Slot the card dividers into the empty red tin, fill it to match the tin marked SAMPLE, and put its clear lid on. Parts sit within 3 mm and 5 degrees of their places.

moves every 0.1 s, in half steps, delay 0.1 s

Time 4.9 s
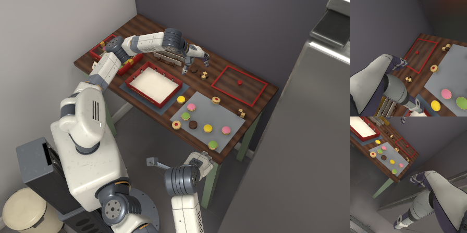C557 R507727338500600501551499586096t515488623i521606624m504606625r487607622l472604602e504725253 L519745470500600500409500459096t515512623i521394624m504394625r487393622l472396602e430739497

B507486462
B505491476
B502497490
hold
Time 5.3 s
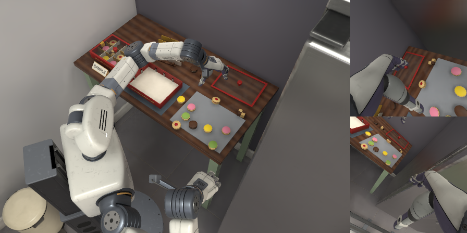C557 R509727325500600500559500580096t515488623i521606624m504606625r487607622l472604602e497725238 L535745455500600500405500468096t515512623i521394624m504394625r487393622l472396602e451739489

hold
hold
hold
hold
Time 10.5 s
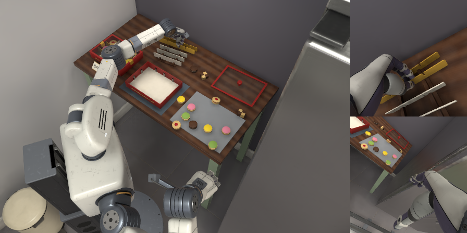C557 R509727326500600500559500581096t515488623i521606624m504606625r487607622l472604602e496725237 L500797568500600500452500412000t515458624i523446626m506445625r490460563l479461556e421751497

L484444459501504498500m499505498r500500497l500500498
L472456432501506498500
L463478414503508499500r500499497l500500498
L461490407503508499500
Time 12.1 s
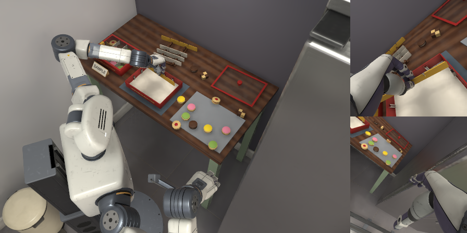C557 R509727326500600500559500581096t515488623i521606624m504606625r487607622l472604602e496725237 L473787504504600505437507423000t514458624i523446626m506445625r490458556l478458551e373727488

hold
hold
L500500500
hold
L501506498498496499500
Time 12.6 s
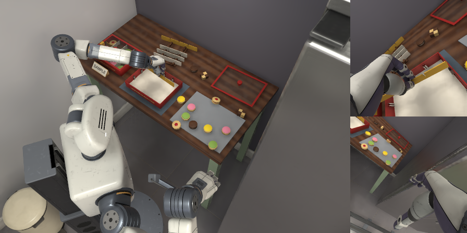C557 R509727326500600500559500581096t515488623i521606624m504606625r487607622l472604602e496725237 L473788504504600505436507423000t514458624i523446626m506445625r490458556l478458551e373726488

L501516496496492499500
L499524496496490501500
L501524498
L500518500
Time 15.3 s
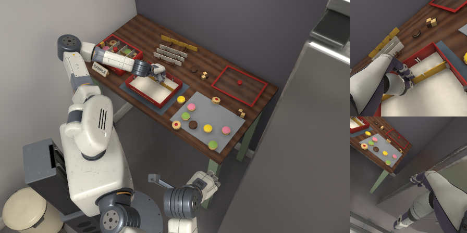C557 R509727326500600500559500581096t515488623i521606624m504606625r487607622l472604602e496725237 L473802503504600503441505420000t514458624i523446626m506445625r490458556l478458551e377729490

L499500502
hold
hold
hold
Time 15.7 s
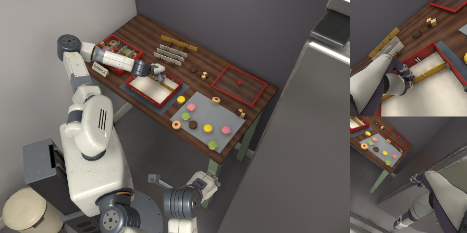C557 R509727326500600500559500581096t515488623i521606624m504606625r487607622l472604602e496725237 L473801503504600503441505420000t514458624i523446626m506445625r490458556l478458551e377729490

Lt502489496m500506497r500499499
hold
Lt501495499i500503499m500503499
Lt499500500i500499500m499500500r500501501
Lt500502500i500498500m499498500
Lt500503500i500496500m500495500
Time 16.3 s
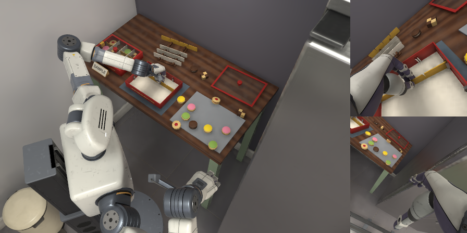C557 R509727326500600500559500581096t515488623i521606624m504606625r487607622l472604602e496725237 L473801503504600503441505420000t515459625i524446626m506445625r490457556l478458551e377729490

Lt500509500i500491500m500491500r500501502l500501501
Li500493500m501493501r500502503l501503503
Lt501505500m500498501r500501506l501502505
Lm500501500r500500504l500501503
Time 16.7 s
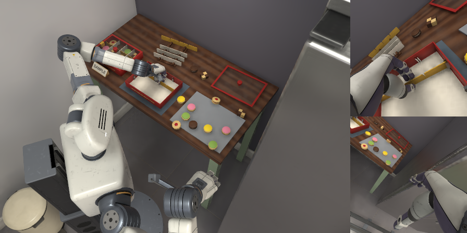C557 R509727326500600500559500581096t515488623i521606624m504606625r487607622l472604602e496725237 L473802503504600503441505420014t514467625i524438626m506437625r490460558l478460552e377729490

Lr500500503l500500502
Lr500500502l500500502
L500494500r500500502
L500482500r500500502
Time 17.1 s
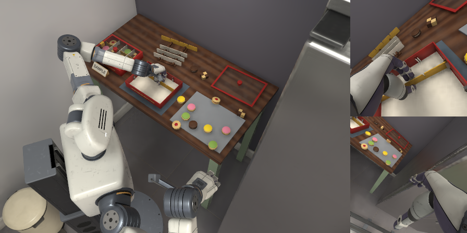C557 R509727326500600500559500581096t515488623i521606624m504606625r487607622l472604602e496725237 L473801503504600503441505420016t515468625i524437626m506438625r490460563l478461557e377729490

L503466509r500500502l501500502
L509452524
L522454549498498499500
L532472576497496501500l500500501
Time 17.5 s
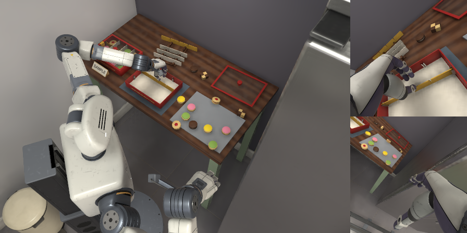C557 R509727326500600500559500581096t515488623i521606624m504606625r487607622l472604602e496725237 L475794507504600503441505420016t515468625i524437626m506438625r490460566l479461559e376728490

L541488598497494501500
L543496605499494502500
L544500603500494500500
L543500600500494500500
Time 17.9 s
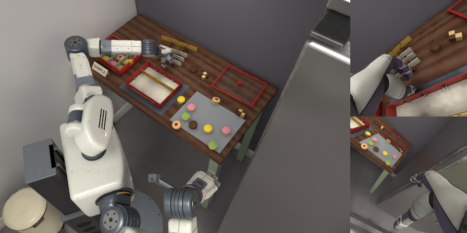C557 R509727326500600500559500581096t515488623i521606624m504606625r487607622l472604602e496725237 L483791527503600501444502417016t515468625i524437626m506438625r490460566l479461560e384734493

L542500602500494500500
L542500602501494503500
L542500602501494503500
L544500603
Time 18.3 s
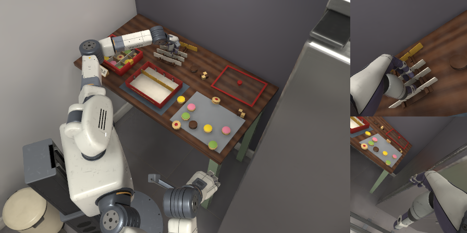C557 R509727326500600500559500581096t515488623i521606624m504606625r487607622l472604602e496725237 L492791548502600500447501415016t515468625i524437626m506438625r490460566l479461560e398743497

L542502602502494501500
L541504598502494501500e613518497
L537510586502494501500e613506491
L529524566502496501500e601502487
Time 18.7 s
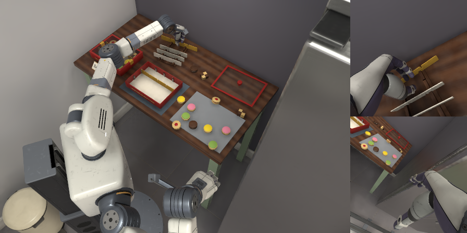C557 R509727326500600500559500581096t515488623i521606624m504606625r487607622l472604602e496725237 L500792566501600499450500413016t515468625i524437626m506438625r490460566l479461560e419749498

L518534542
L508522521
L502506507502498501500
hold
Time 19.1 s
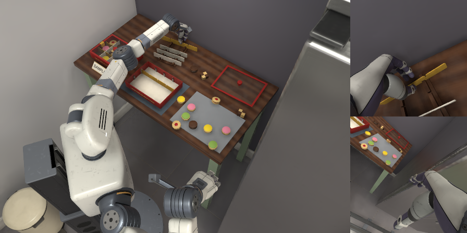C557 R509727326500600500559500581096t515488623i521606624m504606625r487607622l472604602e496725237 L504797576501600499451499413016t515468625i524437626m506438625r490460566l479461560e435750495

hold
L499510502502500501500t500494500i500506500m500505500
L499522502
L497526501t500494500i500507500m500505500
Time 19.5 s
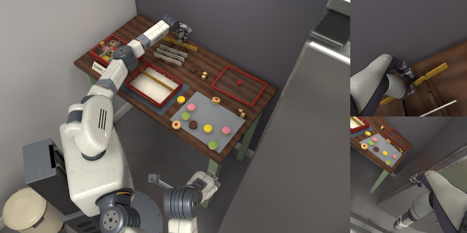C557 R509727326500600500559500581096t515488623i521606624m504606625r487607622l472604602e496725237 L504798576500600500452500412010t515466625i524440626m506441625r490460566l479461560e436750495

L499520502t500494500i500507500m500505500
L500512500t500494500i500506500m500505500
Li500505499m500505500
Lt500494498i499504498m500501499
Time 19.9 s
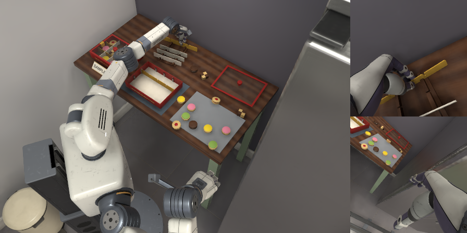C557 R509727326500600500559500581096t515488623i521606624m504606625r487607622l472604602e496725237 L504801576501600500452500412000t515461626i524447627m506446626r490460566l479461560e436752494

Lt501489496i498505498m500502498r500500498l500500498
L500500500t501486494i498507497m500504497r500500497l501500497
L500496500
L500486500i498508497r500500497l501499497
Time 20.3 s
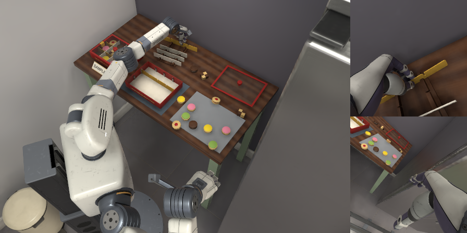C557 R509727326500600500559500581096t515488623i521606624m504606625r487607622l472604602e496725237 L504801576500600500452500412000t515459625i524447626m506446625r490460563l479461557e436752494

L498472499r500500497
L496450492
L491436482t502488496r500500497l500500498
L480446460502502501500
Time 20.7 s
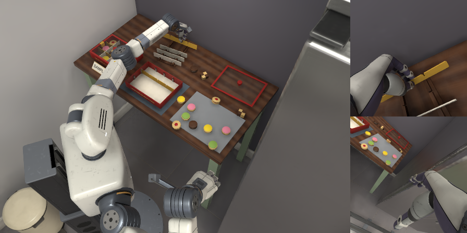C557 R509727326500600500559500581096t515488623i521606624m504606625r487607622l472604602e496725237 L504794575500600500452500412000t515459624i524447626m506446625r491460560l479460555e434750495

L470466437503504499500
L462480422501506498500r499499498l500499498
L454488403501508498500
L448496384500508500500
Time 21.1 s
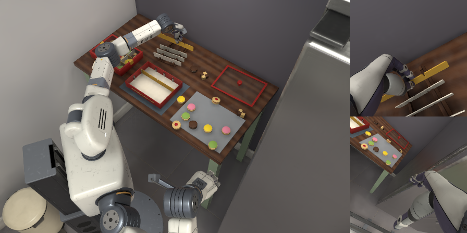C557 R509727326500600500559500581096t515488623i521606624m504606625r487607622l472604602e496725237 L497787562501600502449502414000t515459624i524447626m506446625r490459558l479459552e415748498

L442500376500508500500r500499499l500499499
L442500376499508497500
L442502376499508497500
L442502376499508497500r500498499e420446469
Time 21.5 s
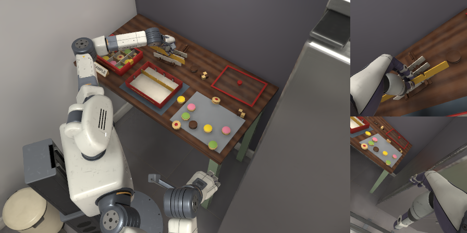C557 R509727326500600500559500581096t515488623i521606624m504606625r487607622l472604602e496725237 L486786540502600504445504416000t515459624i524447626m506446625r490459556l478458551e391738496

L442502376500508500500e423454466
L443502378500508500500
L445502379501508498500
L447504381501508498500
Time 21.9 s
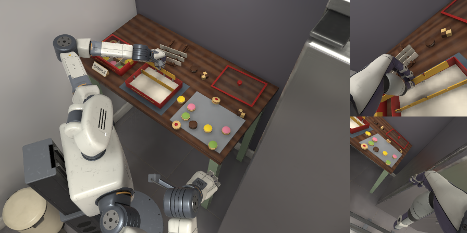C557 R509727326500600500559500581096t515488623i521606624m504606625r487607622l472604602e496725237 L472786511503600505440506420000t515459624i524447626m506446625r490457556l478458551e375728489

L456506403498508499500
L468512431498506499500
L484510465
hold
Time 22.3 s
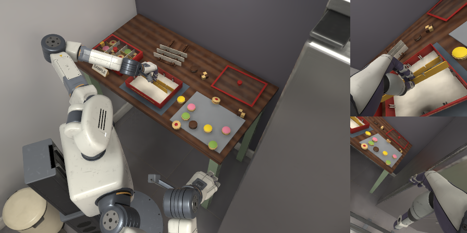C557 R509727326500600500559500581096t515488623i521606624m504606625r487607622l472604602e496725237 L464788492505600506437508423000t515459624i524447626m506446625r490457556l478458551e366721482

L500502500
hold
L500502500
L502510501499494502500
L502520501499490502500
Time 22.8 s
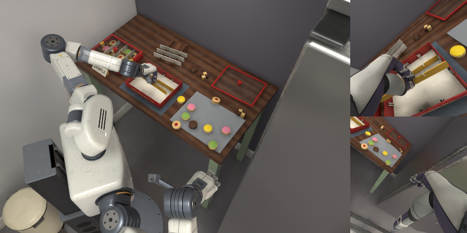C557 R509727326500600500559500581096t515488623i521606624m504606625r487607622l472604602e496725237 L464788492505600505437507423000t515459624i524447626m506446625r490457556l478458551e365721482

L502524501499492502500
L500522500
L500514500
hold
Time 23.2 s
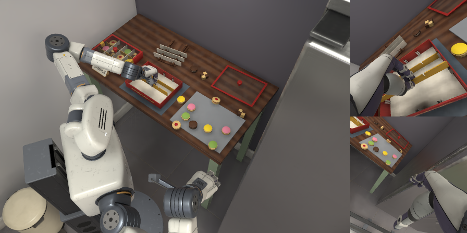C557 R509727326500600500559500581096t515488623i521606624m504606625r487607622l472604602e496725237 L464792492503600505441506420000t515459624i524447626m506446625r490457556l478458551e368723484

hold
hold
L500502500
hold
L500506500t503488496
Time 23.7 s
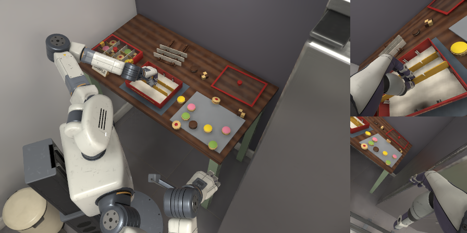C557 R509727326500600500559500581096t515488623i521606624m504606625r487607622l472604602e496725237 L464794492503600505441506420000t515459624i524447626m506446625r490457556l478458551e368723484

L500510500
L500512500498500499500
L500512500
L500512500
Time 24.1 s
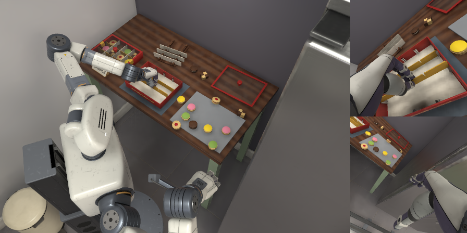C557 R509727326500600500559500581096t515488623i521606624m504606625r487607622l472604602e496725237 L464795492503600504441506420000t515459624i524447626m506446625r490457556l478458551e369723485

L500512500
L500510500
L500510500
L500512500
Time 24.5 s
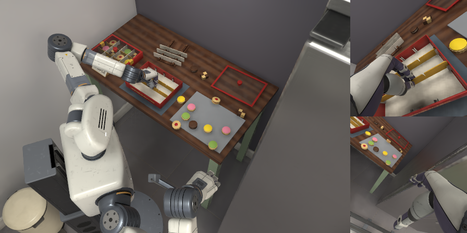C557 R509727326500600500559500581096t515488623i521606624m504606625r487607622l472604602e496725237 L464798492504600504441506420000t515459624i524447626m506446625r490457556l478458551e370723485

L498512499
L500512500
L500512500
L501512498
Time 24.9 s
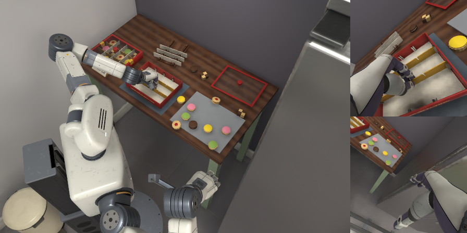C557 R509727326500600500559500581096t515488623i521606624m504606625r487607622l472604602e496725237 L464801492504600504441506420000t515459624i524447626m506446625r490457556l478458551e370724486

L501508498
L500504500
L500500500
hold
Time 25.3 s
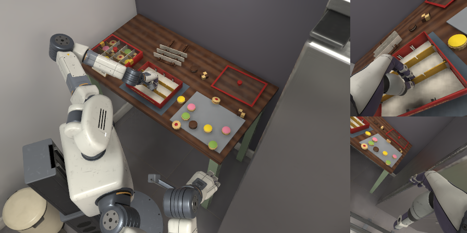C557 R509727326500600500559500581096t515488623i521606624m504606625r487607622l472604602e496725237 L464802492504600504441506420000t515459624i524447626m506446625r490457556l478458551e371724486

hold
hold
hold
hold
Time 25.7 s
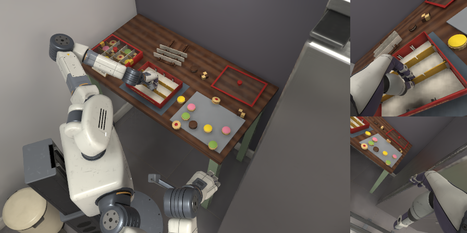C557 R509727326500600500559500581096t515488623i521606624m504606625r487607622l472604602e496725237 L464802492504600504441506420000t515459624i524447626m506446625r490457556l478458551e371724486

Lt502492497i499504498m499503498
Lt501498500i500501500m500501500
Lt500502500i500498500m500499500
Lt500504500i500497500m500496500
Lt500506500i500492500m500493500r500501501l500500501
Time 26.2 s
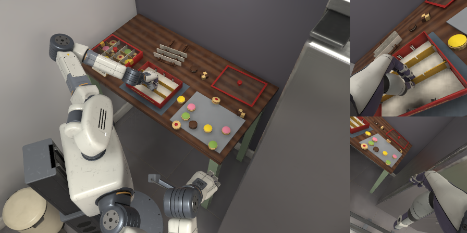C557 R509727326500600500559500581096t515488623i521606624m504606625r487607622l472604602e496725237 L464802492504600504441506420000t515460625i524446626m506445625r490457556l478458551e371724486

Lt500508500i500491500m500492500r500502504l500502504
Li500494499m500496500l500501503
Lr500501506l501502505
Lt500501500r500501505l500500503
